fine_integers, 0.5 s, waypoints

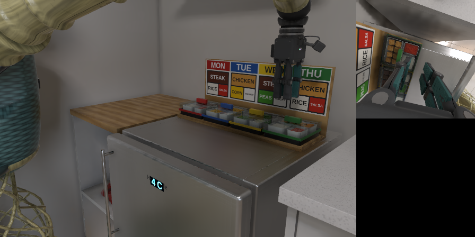R 778 -425 163, 1 0 -100, -99 -16 -1, 32. Base. Camera 76 -925 315, 53 80 -27, 83 -56 -1
77831,-42455,16346,-23863,20383,-166,3227,0,0,0

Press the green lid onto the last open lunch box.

76948,-42654,16893,-23888,20420,-87,3228,-5,0,1
